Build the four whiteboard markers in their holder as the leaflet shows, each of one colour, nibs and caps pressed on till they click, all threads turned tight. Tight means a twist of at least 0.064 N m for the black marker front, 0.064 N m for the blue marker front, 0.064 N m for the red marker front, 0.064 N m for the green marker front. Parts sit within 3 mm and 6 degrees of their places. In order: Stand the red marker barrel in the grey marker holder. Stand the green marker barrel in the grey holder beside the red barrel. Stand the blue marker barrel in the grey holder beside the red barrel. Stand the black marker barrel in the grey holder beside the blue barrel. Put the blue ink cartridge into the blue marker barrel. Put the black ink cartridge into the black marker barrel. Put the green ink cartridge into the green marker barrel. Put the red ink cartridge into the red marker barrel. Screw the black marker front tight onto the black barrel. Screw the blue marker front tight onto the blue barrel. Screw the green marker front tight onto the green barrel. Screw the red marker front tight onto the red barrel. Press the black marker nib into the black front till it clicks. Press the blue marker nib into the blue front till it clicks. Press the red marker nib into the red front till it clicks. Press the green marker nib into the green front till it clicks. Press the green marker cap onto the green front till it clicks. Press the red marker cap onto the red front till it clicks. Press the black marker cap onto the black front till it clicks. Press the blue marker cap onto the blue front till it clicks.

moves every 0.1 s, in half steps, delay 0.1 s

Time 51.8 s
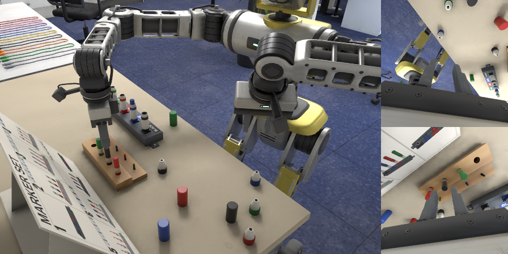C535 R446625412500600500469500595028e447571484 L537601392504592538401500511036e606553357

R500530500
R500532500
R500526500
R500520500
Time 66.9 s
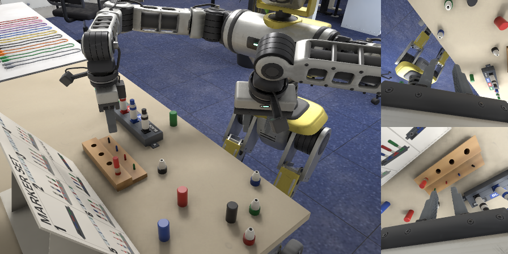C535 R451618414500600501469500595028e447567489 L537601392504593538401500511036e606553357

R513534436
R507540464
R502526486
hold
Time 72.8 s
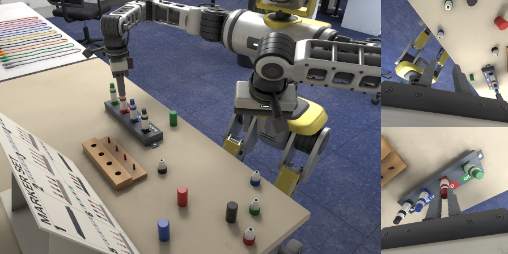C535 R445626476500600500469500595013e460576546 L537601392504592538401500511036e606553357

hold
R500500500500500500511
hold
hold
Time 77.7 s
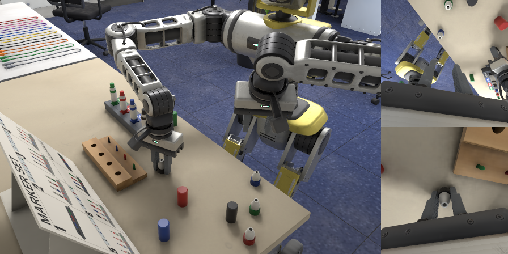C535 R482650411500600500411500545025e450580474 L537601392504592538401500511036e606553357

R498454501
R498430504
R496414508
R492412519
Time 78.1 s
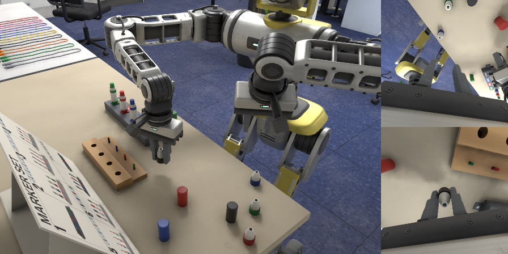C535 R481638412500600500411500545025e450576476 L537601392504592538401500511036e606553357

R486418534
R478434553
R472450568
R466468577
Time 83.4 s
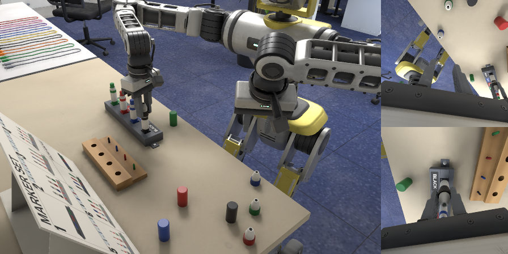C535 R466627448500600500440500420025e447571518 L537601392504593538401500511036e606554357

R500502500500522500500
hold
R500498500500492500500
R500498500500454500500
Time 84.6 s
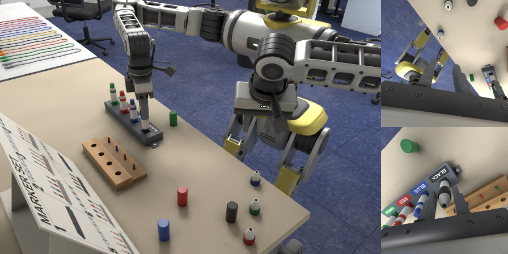C535 R466628449500600500527500404033e447570518 L537601392504592538401500511036e606554357

R499500498500390500500
R500500500500390500500e500498500
R500500500500390500500
R500498500500390500500
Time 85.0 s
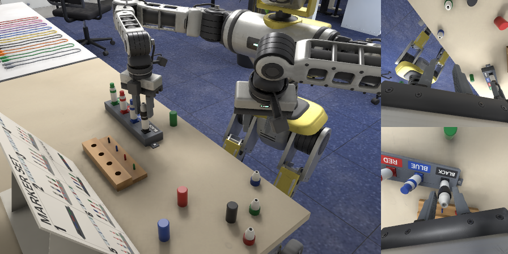C535 R466628449500600500593500464033e447571518 L537601392504592538401500511036e606553357

R500500500502392499500
R500500500500392500500e502496499
R500500500500390500500
R500498500499390498500
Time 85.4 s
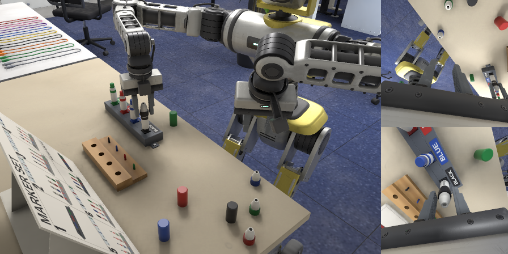C535 R466628449500600500589500545033e447571518 L537601392504592538401500511036e606553357

R500498500500390497500
R500500500500390500500
R500500500500390500500e500494500
R500500500500392500500
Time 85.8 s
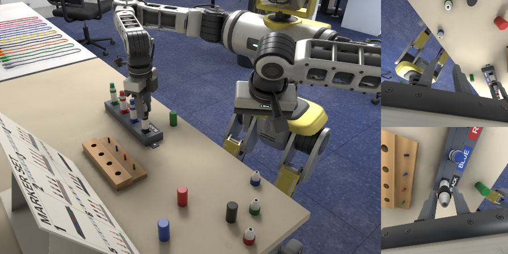C535 R466627448500600500525500597033e447572518 L537601392504592538401500511036e606554357

R500498500500392500500
R500500500500390500500
R500500500500390500500
R500500500500390500500
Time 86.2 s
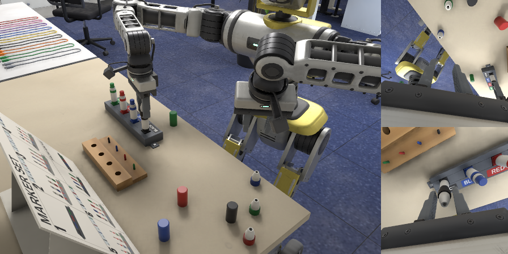C535 R466627448500600500445500584033e447572518 L537601392504592538401500511036e606553357

R500500500500390500500e500496503
R500500500500392500500
R500498500500400500500
R500500500502436499500
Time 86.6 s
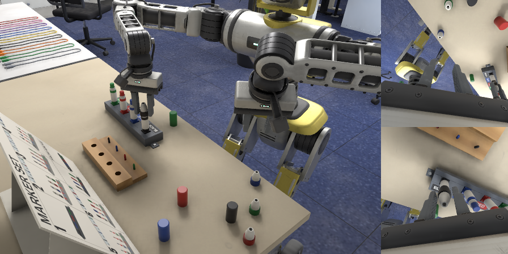C535 R466627448500600500401500516033e447572518 L537601392504592538401500511036e606553357

hold
hold
R500500500498500501487
hold
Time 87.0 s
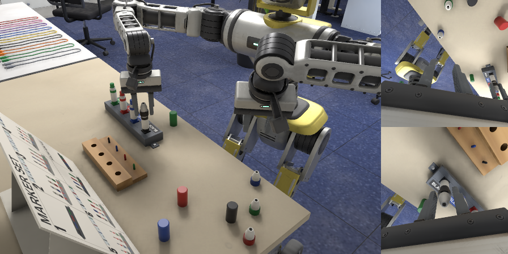C535 R466627448500600500401500488033e447572518 L537601392504592538401500511036e606553357

hold
hold
R500500500500502500494
hold
hold
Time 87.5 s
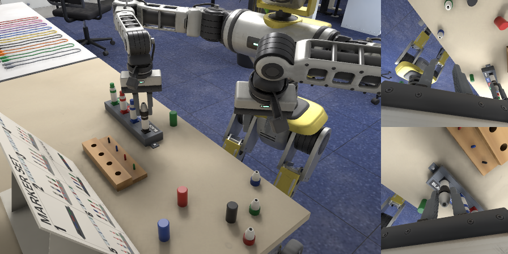C535 R466627448500600500401500488025e447572518 L537601392504592538401500511036e606553357

R500500500500546500500
R500500500500592500500
R500500500500608500500e502492499
R500500500500608500500
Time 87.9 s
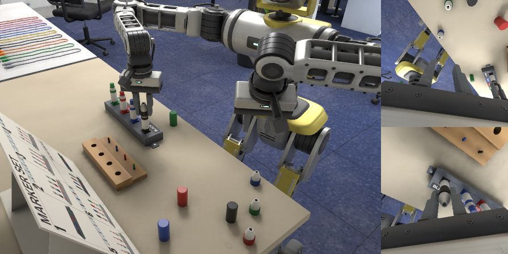C535 R466627449500600500403500522025e447573518 L537601392504592538401500511036e606553357

R500500500500608500500
R500500500500610500500
R500500500500610500500
R500500500500610500500
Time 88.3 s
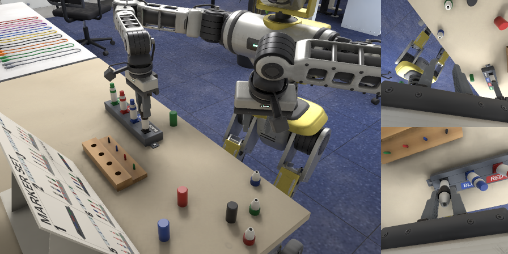C535 R466627448500600500451500587025e447572518 L537601392504593538401500511036e606554357

R500500500500610500500e500494500
R500500500500610500500
R500502500500608500500
R500502500500608500500
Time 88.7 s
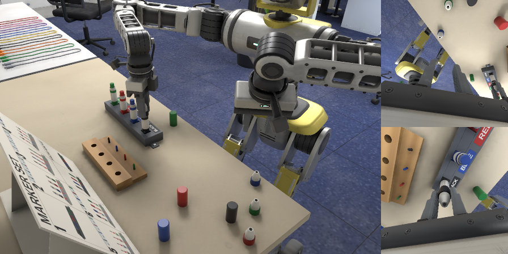C535 R466627448500600500532500595025e447571518 L537601392504592538401500511036e606553357

R500500500500610500500e500498500
R500500500500610500500
R500500500500610500500
R500502500500610500500e502492499
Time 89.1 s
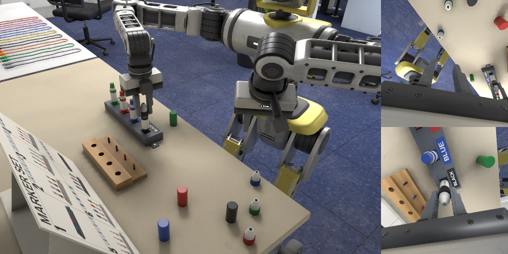C535 R466627448500600500592500540025e447571518 L537601392504592538401500511036e606553357

R500502500500610500500
R500500500500610500500
R500500500500608500500
R500502500500608500500
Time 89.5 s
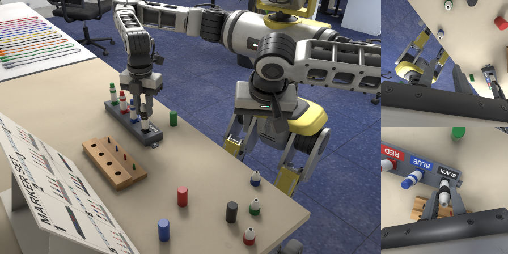C535 R466627449500600500591500458025e447571518 L537601392504592538401500511036e606554357

R500502500500610500500
R500502500500610500500e500496500
R500502500500610500500
R500502500500610500500
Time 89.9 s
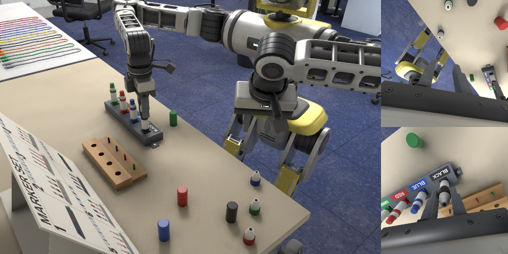C535 R466627449500600500530500405025e447571518 L537601392504592538401500511036e606553357

R500502500500610500500
R500502500500610500500e502492496
R500502500500608500500
R500502500500600500510
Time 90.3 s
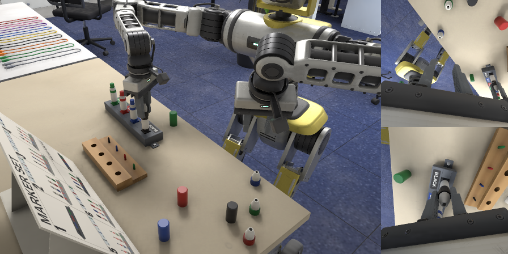C535 R466628449500600500449500414025e447570518 L537601392504592538401500511036e606553357

R500502500500564500508
hold
hold
R500498500500492500500
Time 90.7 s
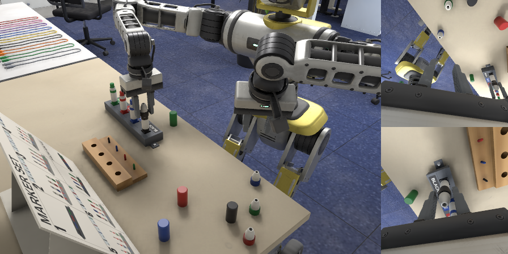C535 R466628449500600500415500448033e447570518 L537601392504592538401500511036e606554357

R500498500500454500500
R499500498500412500500
R500500500500394500500
R500500500500392500500e500498500
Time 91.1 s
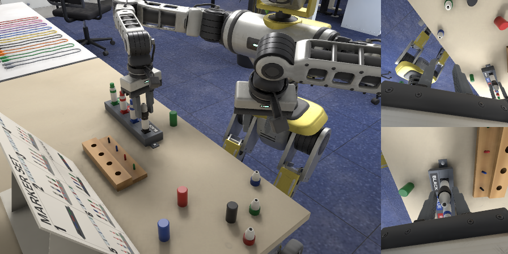C535 R466628448500600500438500422033e447571518 L537601392504592538401500511036e606554357

R500500500500390500500
R500500500500390500500
R500500500500390500500
R500500500500390500500e500496503
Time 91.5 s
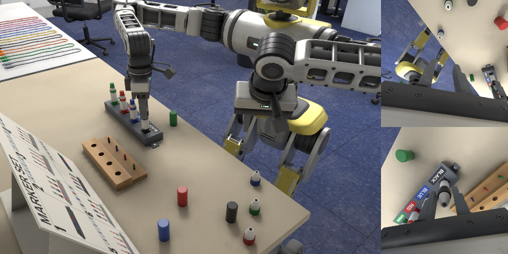C535 R466628449500600500516500401033e447571518 L537601392504592538401500511036e606553357

R500500500500390500500
R500500500500390500500
R500500500500392500500
R500500500500392500500
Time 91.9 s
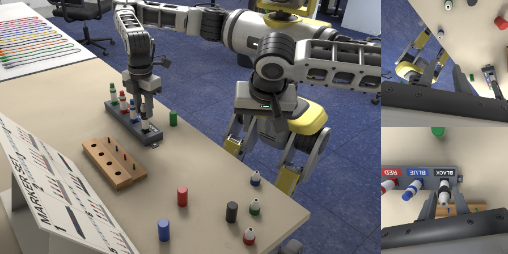C535 R466628448500600500584500446033e447571518 L537601392504592538401500511036e606553357

R500500500500390500500e500500500
R500500500500390500500
R500500500500392500500
R500500500502392499500
